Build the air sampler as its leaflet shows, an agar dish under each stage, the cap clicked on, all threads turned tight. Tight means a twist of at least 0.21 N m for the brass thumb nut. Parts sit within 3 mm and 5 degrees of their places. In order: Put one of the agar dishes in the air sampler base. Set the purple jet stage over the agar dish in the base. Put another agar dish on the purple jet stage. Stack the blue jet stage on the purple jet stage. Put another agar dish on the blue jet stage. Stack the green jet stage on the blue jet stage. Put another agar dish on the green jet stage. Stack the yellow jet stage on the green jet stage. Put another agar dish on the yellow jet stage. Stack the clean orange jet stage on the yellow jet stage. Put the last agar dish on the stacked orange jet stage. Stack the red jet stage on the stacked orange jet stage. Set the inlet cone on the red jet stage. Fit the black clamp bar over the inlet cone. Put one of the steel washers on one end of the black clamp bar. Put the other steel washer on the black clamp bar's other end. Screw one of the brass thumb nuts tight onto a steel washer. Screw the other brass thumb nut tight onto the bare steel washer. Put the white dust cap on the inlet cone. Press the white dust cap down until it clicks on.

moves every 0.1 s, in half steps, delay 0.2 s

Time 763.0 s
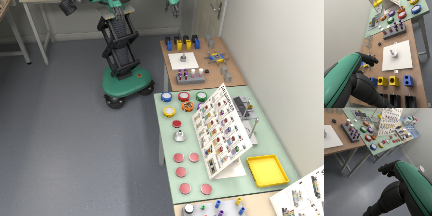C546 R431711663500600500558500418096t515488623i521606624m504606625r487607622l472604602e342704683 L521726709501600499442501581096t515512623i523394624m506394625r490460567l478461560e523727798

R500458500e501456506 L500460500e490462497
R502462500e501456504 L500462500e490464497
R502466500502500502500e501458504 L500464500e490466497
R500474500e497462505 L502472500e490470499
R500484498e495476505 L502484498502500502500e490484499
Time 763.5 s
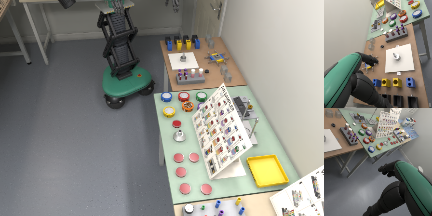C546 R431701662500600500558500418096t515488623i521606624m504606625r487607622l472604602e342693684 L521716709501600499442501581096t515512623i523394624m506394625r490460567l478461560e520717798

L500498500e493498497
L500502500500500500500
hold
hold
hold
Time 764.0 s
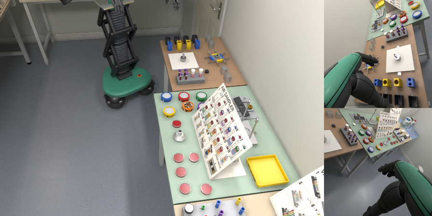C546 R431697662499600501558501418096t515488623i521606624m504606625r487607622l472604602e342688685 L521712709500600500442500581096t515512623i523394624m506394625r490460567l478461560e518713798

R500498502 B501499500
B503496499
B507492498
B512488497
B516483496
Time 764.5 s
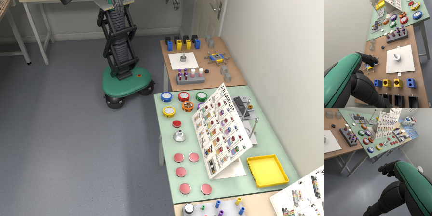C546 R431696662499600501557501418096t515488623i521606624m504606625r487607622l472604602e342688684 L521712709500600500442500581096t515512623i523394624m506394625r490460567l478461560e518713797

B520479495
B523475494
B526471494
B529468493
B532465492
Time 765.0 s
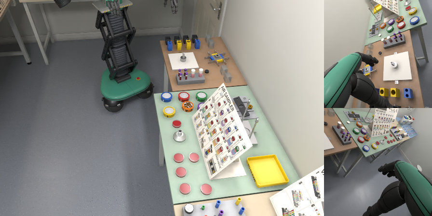C546 R426697648499600501556501417096t515488623i521606624m504606625r487607622l472604602e337688672 L517712694500600500443500582096t515512623i523394624m506394625r490460567l478461560e516713782

B535462491
B537460491
B539458490
B540456490
B541455490
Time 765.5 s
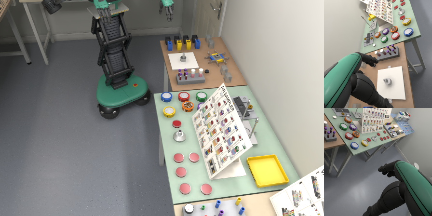C546 R417696625499600501554501416096t515488623i521606624m504606625r487607622l472604602e328688649 L509712668500600500445500584096t515512623i523394624m506394625r490460567l478461560e509713753

B541455490
B541455489
B541455489
B541456490
B540457491
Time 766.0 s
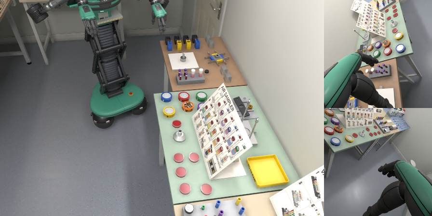C546 R402697589499600501550501414096t515488623i521606624m504606625r487607622l472604602e315688620 L496712628500600500449500586096t515512623i523394624m506394625r490460567l478461560e501713717

B538458491
B535461491
B533464491
B531466492
B528469493
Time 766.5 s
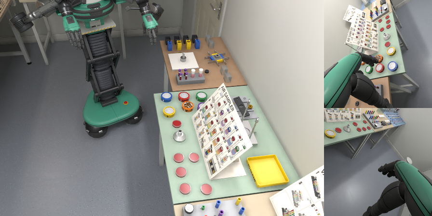C546 R388697559499600501547501412096t515488623i521606624m504606625r487607622l472604602e302688593 L483712594500600500452500588096t515512623i523394624m506394625r490460567l478461560e491713683

B525473494
B522477495
B518481496
B513486496
B509490497
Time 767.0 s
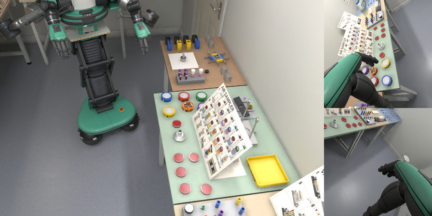C546 R377697538500600501545501411096t515488623i521606624m504606625r487607622l472604602e293688574 L473712571500600500454500589096t515512623i523394624m506394625r490460567l478461560e484713660

B505494499
B503498500
B503500499
B505500499
B508499499
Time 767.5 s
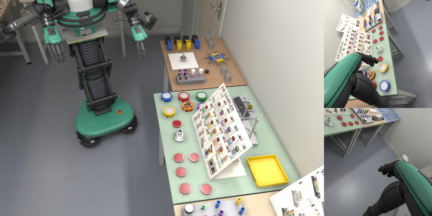C546 R374697532500600501544501410096t515488623i521606624m504606625r487607622l472604602e290688569 L470712565500600500455500589096t515512623i523394624m506394625r490460567l478461560e481713652

B512499498
B516498497
B519498497
B521498496
B524499496
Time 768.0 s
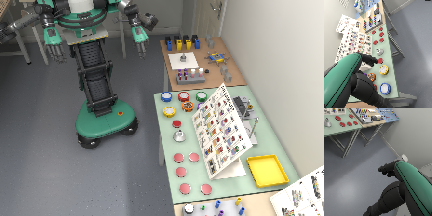C546 R375696528500600501543501410096t515488623i521606624m504606625r487607622l472604602e291688564 L472712560500600500456500590096t515512623i523394624m506394625r490460567l478461560e483713647

B527499495
B529498495
B531497495
B533497495
B536497494
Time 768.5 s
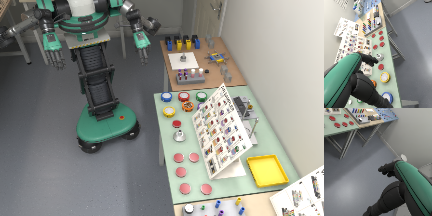C546 R378696515500600501542501409096t515488623i521606624m504606625r487607622l472604602e294688553 L475712545500600500457500590096t515512623i523394624m506394625r490460567l478461560e488713632

B537497493
B539497493
B540497493
B541497493
B542497493
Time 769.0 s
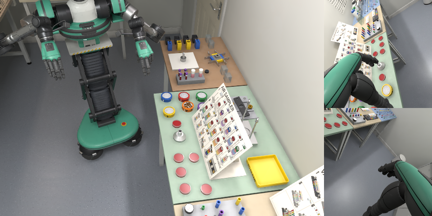C546 R381696499500600501540501408096t515488623i521606624m504606625r487607622l472604602e299688537 L479712527500600500459500591096t515512623i523394624m506394625r490460567l478461560e494713612

B542497493
B543497492
B543497492
B542497493
B541497493
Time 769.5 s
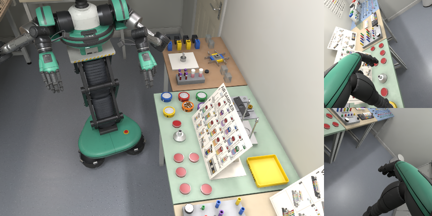C546 R386696475500600501537501407096t515488623i521606624m504606625r487607622l472604602e304688518 L484712500500600500462500592096t515512623i523394624m506394625r490460567l478461560e501713587

B541497493
B541497493
B539497493
B538497493
B536497494
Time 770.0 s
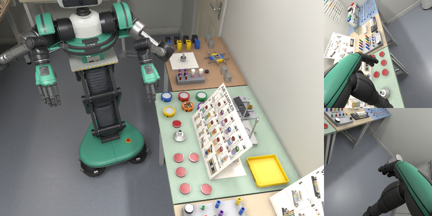C546 R389696456500600501535501406096t515488623i521606624m504606625r487607622l472604602e309688498 L488712479500600500464500593096t515512623i523394624m506394625r490460567l478461560e508713562

L498498502 B534497495
B532497495
B530498495
B527498495
B524498495
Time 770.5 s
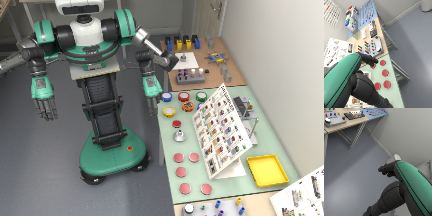C546 R391697437500600501533501406096t515488623i521606624m504606625r487607622l472604602e312688482 L491712457500600500466500594096t515512623i523394624m506394625r490460567l478461560e512713541

B522498496
B519499497
B516499498
B512499498
B509499498
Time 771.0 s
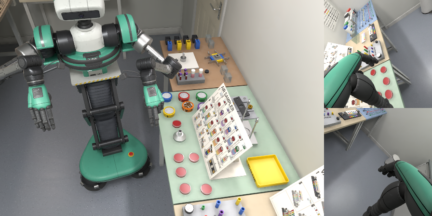C546 R392697424500600501531501405096t515488623i521606624m504606625r487607622l472604602e314688471 L492712443500600500468500595096t515512623i523394624m506394625r490460567l478461560e515713527

B506500499
hold
hold
hold
hold
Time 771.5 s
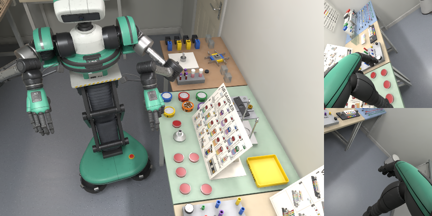C546 R393697419500600501531501405096t515488623i521606624m504606625r487607622l472604602e315688467 L493712437500600500468500595096t515512623i523394624m506394625r490460567l478461560e516713522

hold
hold
L505482509500502500500t500496501i500507501m500504500
L514468524500504498500t500491501i500512501m500509500
L527472549501508496500t500489501i500514501m500512500
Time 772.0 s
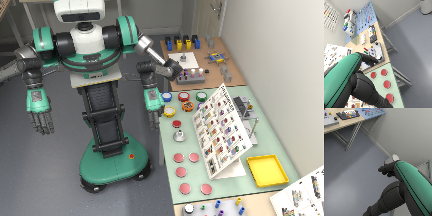C546 R393696419500600501531501405096t515488623i521606624m504606625r487607622l472604602e315688467 L493712437500600500468500595096t515512623i523394624m506394625r490460567l478461560e516713522

L538490571501514496500t500487500i501511500m500512500
L549504586501516496500t500495500i501504500m500510500
L552512592503516495500t500495500i500502500m500505500
L552520594503518495500t500495500i500502500m500501500l501500499
L551528590503518495500t500487500i499506500m500503500r500499498l501500498
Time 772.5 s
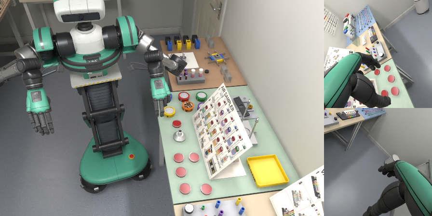C546 R393697419500600501531501405096t515488623i521606624m504606625r487607622l472604602e315688467 L501707452503600500477501597072t515497624i524412626m506410625r490460567l478461560e523713535

L546534584501516496500t500498500i500501500m500502500r500500499l501500500e516494627
L539538575501514496500t500502500m500501500e492526600
L537550572501514496500i500497500r500500501l500500501e467564578
L538562571501514496500e453572579
L538574567501512496500t500501500e441570579
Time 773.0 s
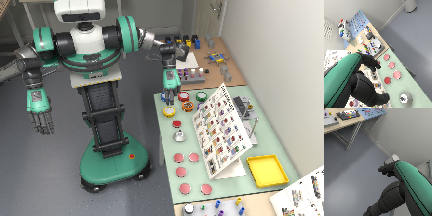C546 R393696419500600501531501405096t515488623i521606624m504606625r487607622l472604602e315688467 L514715475508600500492501600063t515491624i524414626m506413625r490460566l479461559e528714566

L535582562501510496500
L532590554501508496500
L525596545502506498500
L519598536502506498500
L516602528502506498500
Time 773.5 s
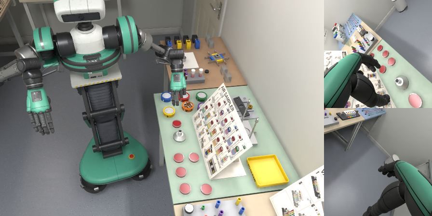C546 R393696419500600501531501405096t515488623i521606624m504606625r487607622l472604602e315688467 L523735492512599498504501600066t515493624i523413626m506413625r490460566l479461560e511733586

L511604521
L508604517500502498500
L506598511500502498500
L503590508
L501572504
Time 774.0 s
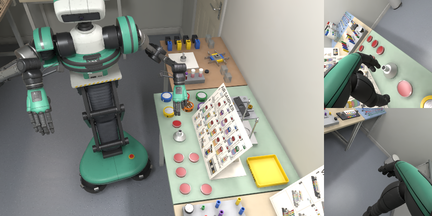C546 R393696419500600501531501405096t515488623i521606624m504606625r487607622l472604602e315688467 L528763499513599499508500600066t515493624i523413626m506413625r490460566l479461560e495740598

L500554500
L500532500
hold
hold
hold
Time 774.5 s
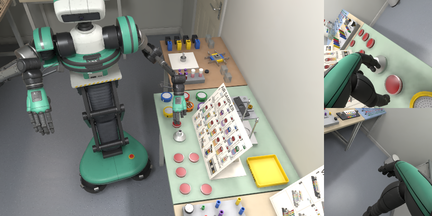C546 R393696419500600501531501405096t515488623i521606624m504606625r487607622l472604602e315688467 L528781500514599499508500600066t515493624i523413626m506413625r490460566l479461560e490742599

L500514502
L501530504
L501538504
L500536502
L500530500
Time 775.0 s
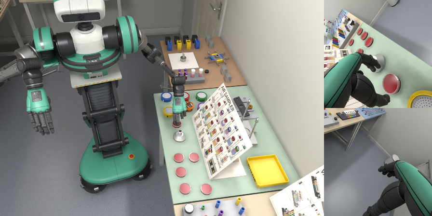C546 R393696419500600501531501405096t515488623i521606624m504606625r487607622l472604602e315688467 L528784501514599499508500600066t515493624i523413626m506413625r490460566l479461560e489742600

L498522498
L500518500
L500514500
L500510500
hold
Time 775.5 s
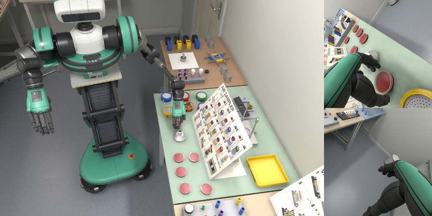C546 R393696419500600501531501405096t515488623i521606624m504606625r487607622l472604602e315688467 L528792501514599499508500600066t515493624i523413626m506413625r490460566l479461560e487743599

hold
hold
Lt500495500i500504500m501505500
hold
Lt500495500i500504500m500505500
Lt500496500i500504500m500505500
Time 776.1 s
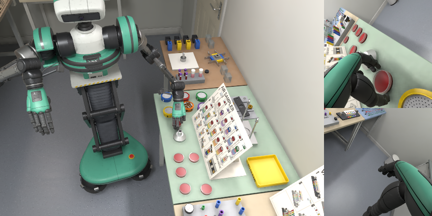C546 R393696419500600501531501405096t515488623i521606624m504606625r487607622l472604602e315688467 L528793501514599499508500600061t515491624i523415626m506416625r490460566l479461560e487743599

Lt500496500i500505500m500505500
Lt500496500i500505500m500505500
Lt500501500i500505500m500501500
Lt500499500i500501500m500501500
Lt500493499i500502499m500503499r500500499l500500499
Lt501487499i500503500m500505499r500500497l500500497
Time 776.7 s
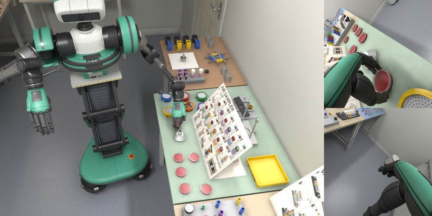C546 R393696419500600501531501405096t515488623i521606624m504606625r487607622l472604602e315688467 L528793501514599499508500600051t515487625i523421626m506422626r490460566l479461560e487743599

Lt501486498i500505499m500506498
Li499506499r500500497l501500497
L500488500t500487498i499508499m500508498r500500497
L500468500r500500497l501499498
L500444500r500500497l500500498
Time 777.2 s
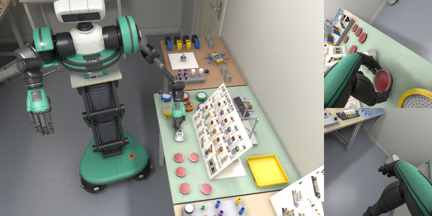C546 R393696419500600501531501405096t515488623i521606624m504606625r487607622l472604602e315688467 L528793501514599499508500600049t516485624i524421625m507422625r490460564l479461557e487743599

L500424498
L499410494r500500497l500500498
L501400490e530492486
L502396488500502502500
L502396484t501486499r499499499l500499499
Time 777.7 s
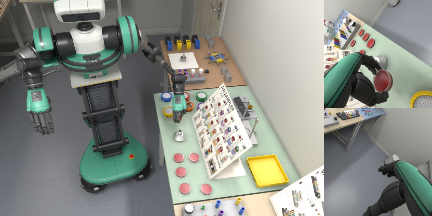C546 R393696419500600501531501405096t515488623i521606624m504606625r487607622l472604602e315688467 L528780501514599499508500600048t515486624i523422625m507423625r491460559l479461554e491741600

L501400478501500504500
L502402469501500504500
L503404461503502504500t501486498r500499499l500499499
L503408451503502506500
L503416439501502508500
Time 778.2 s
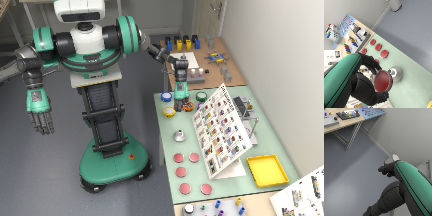C546 R393696419500600501531501405096t515488623i521606624m504606625r487607622l472604602e315688467 L528752496512599498509500600049t515486625i523422625m507423625r490459557l479459552e504737591

L504428427499502508500r500498499
L503444421499502510500
L503462421499502510500
L504480431499502508500
L502492445
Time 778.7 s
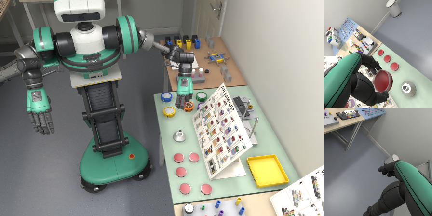C546 R393696419500600501531501405096t515488623i521606624m504606625r487607622l472604602e315688467 L529728478505600500511499599048t515486624i523422625m507423625r490457556l478458551e524722573

L499498464499500504500
L497500482498500502500
hold
hold
hold
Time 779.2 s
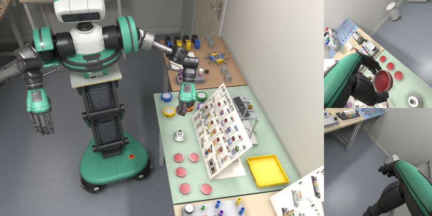C546 R393697419500600501531501405096t515488623i521606624m504606625r487607622l472604602e315688467 L529725465500600501511499599048t515486624i523422625m507423625r490457556l478458551e527717562

L500500500e505488507
Le515464520
Le522444527
Le520440529
L500500502e516442526
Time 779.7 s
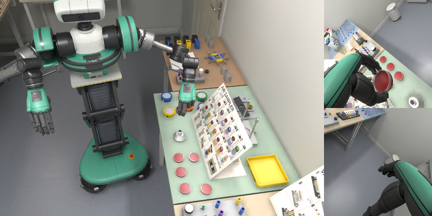C546 R393696419500600501531501405096t515488623i521606624m504606625r487607622l472604602e315688467 L529726465500600500512500599048t515486624i523422625m507423625r490457556l478458551e529714564

Le513442520
hold
hold
hold
hold
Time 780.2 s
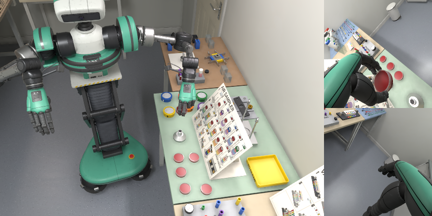C546 R393697419500600501531501405096t515488623i521606624m504606625r487607622l472604602e315688467 L529726465500600500512500599048t515486624i523422625m507423625r490457556l478458551e533700570

B501500500
B506501498
B514503495
B523504492
B529505491
L505504491502500502500 B534506490
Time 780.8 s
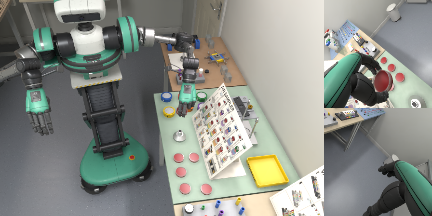C546 R393696418500600500530500405096t515488623i521606624m504606625r487607622l472604602e315688465 L530725463500600499512501599048t515486624i523422625m507423625r490457556l478458551e534700567

L501502496 B537506488
B538506487
B537506488
B534506489
B531505490
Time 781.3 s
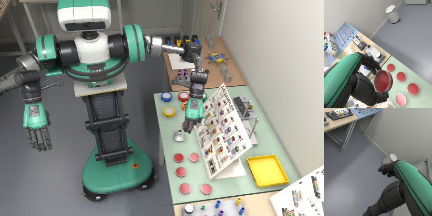C546 R397697399500600501526501403096t515488623i521606624m504606625r487607622l472604602e320688453 L535726438500600500517500599048t515486624i523422625m507423625r490457556l478458551e543700545

Lt502486498m499506499 B525504491
B519503494
B511502497
B505502498
B505505498
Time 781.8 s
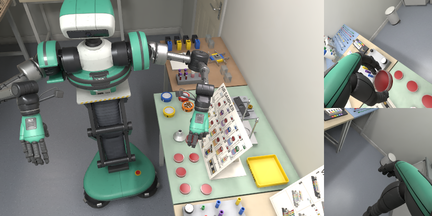C546 R399697387500600501523501403096t515488623i521606624m504606625r487607622l472604602e324688442 L538726422500600501520499598048t516486624i523422625m506423625r490457556l478458551e550700526

B512511496
B521517494
B528522491
B534526490
B537529489
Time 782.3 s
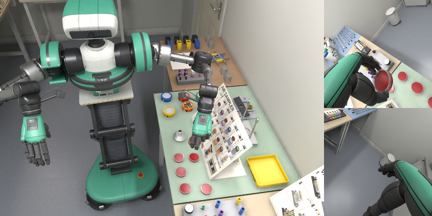C546 R401696385500600500521500402096t515488623i521606624m504606625r487607622l472604602e329688439 L541724418500600500521500598048t516486624i523422625m506423625r490457556l478458551e556700520

Lt500486498 B538530489
B536529488
B534528489
B531525490
B526521492
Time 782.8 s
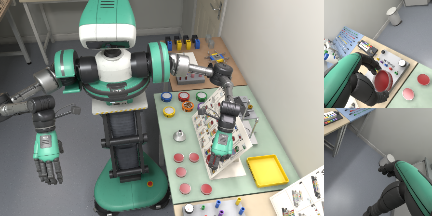C546 R418697367500600501517501401096t515488623i521606624m504606625r487607622l472604602e345688427 L559726394500600500526500597048t516486624i523422625m506423625r490457556l478458551e575700499

B519515494
B511509497
hold
hold
hold
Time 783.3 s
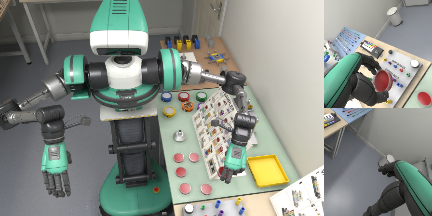C546 R426697358499600501515502401096t515488623i521606624m504606625r487607622l472604602e355688419 L568726382499600501528500596048t516485624i523422625m506423625r490457556l478458551e587700485

Lt499486498m501507499
hold
hold
hold
hold
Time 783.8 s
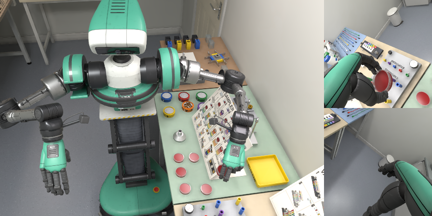C546 R425696359500600501515501401096t515488623i521606624m504606625r487607622l472604602e355688419 L567726383500600500528500596048t514485624i524422625m507422626r490457556l478458551e587700485

hold
hold
Lt502487498
Le505476505
Le507460509
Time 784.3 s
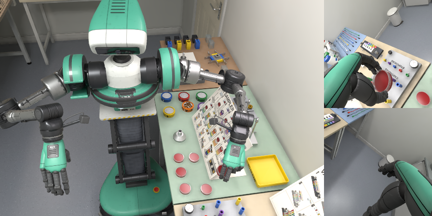C546 R425696359500600501515501401096t515488623i521606624m504606625r487607622l472604602e355688419 L567725383500600500528500596048t514485624i524422625m507422626r490457556l478458551e587700485

Le505464509
Le503472506
Le503476506
Le503480504
Le503484504
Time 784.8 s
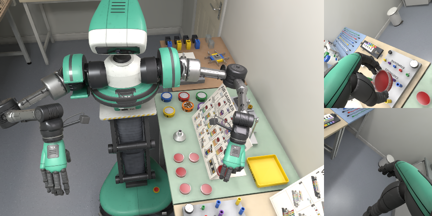C546 R425696359500600501515501401096t515488623i521606624m504606625r487607622l472604602e355687419 L567725383500600500528500596049t515486624i524422625m507423626r490457556l478458551e588693487

hold
Le502488502
hold
hold
hold
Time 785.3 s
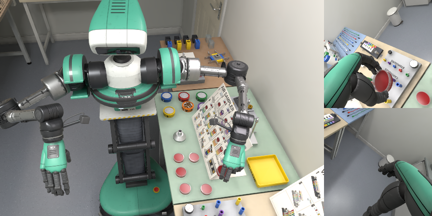C546 R425696359500600501515501401096t515488623i521606624m504606625r487607622l472604602e355688419 L567725383500600500528500596049t515486624i524422625m507423626r490457556l478458551e589689487

L500500500
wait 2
L501486504
L505468509500502500500
L516458528500508498500
L530460552500512498500
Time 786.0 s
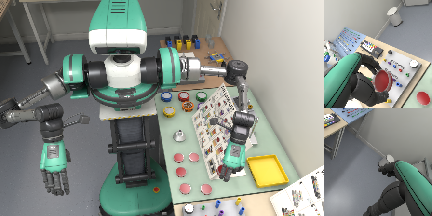C546 R425697359500600501515501401096t515488623i521606624m504606625r487607622l472604602e355688419 L567725383500600500528500596049t515486624i524422625m507423626r490457556l478458551e589688488

L541470573500516498500e496458571
L549482586500520498500e488458583
L551492590500522498500e482462583
L552498592500522498500e477466578
L553502591500522498500
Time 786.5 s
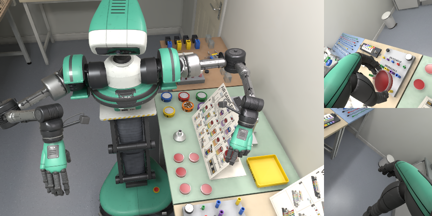C546 R425697359500600501515501401096t515488623i521606624m504606625r487607622l472604602e355688419 L574717395502600499537500593049t515486624i524422625m507423626r490457556l478458551e587679502

L553502591500522498500
L553502591498522498500
L552504592498522498500
L553506591499522496500
L553508591499522496500
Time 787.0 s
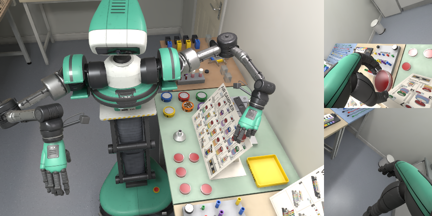C546 R425697359500600501515501401096t515488623i521606624m504606625r487607622l472604602e355688419 L588716420504600497555500583049t515486624i524422625m507423626r490457556l478458551e580672521

L553510591500522498500
L553510591500522498500
L553514591500522498500
L553516591500522498500t502486498m499507498
L551520590500522498500
